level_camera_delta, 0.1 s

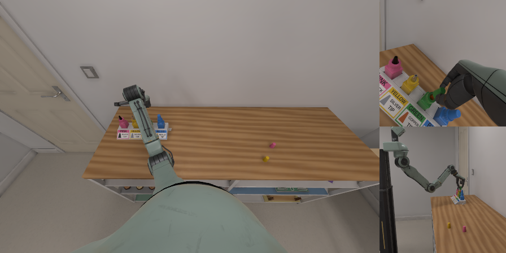R -296 579 601, 0 100 0, -16 0 99, 8, tips 20 38 149, 21 74 150, 8 54 75, -13 51 67. Base. Head 5 50. Camera 758, 0 77 64, 100 0 0

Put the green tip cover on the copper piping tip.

R499511500500500500492t501510498i502491497m500499501r500499501 B500500500 E501500
